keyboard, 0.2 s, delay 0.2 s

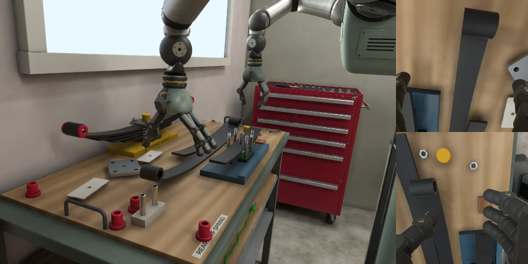R 235 180 1191, 4 100 4, 91 -2 -41, 54, tips 0 -37 145, 23 35 147, 0 35 147, -23 35 146. L -54 225 695, -1 100 -4, -93 1 36, 126, tips 0 76 145, 23 -102 129, 0 -74 147, -23 -102 129. Base. Camera 343, 1 26 97, 100 -5 0

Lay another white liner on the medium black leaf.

R> d2 r9 w32 k1 j1 L> a43 r2 s13 i1 q1
